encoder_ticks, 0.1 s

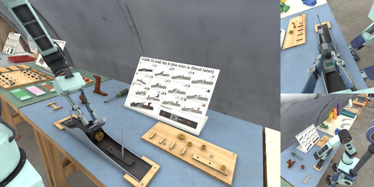R joints -57 29 -19 124 -28 61 -30, 329 63 95, 0 -70 -72, -100 1 -1, 29. Torso joints 309. Base. Camera 43 -379 423, 74 53 -41, 59 -80 4
1395,2379,1829,3455,1733,2748,1703,29,309,0,0,2048

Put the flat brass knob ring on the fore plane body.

1414,2304,1809,3456,1737,2761,1702,29,309,0,0,2048
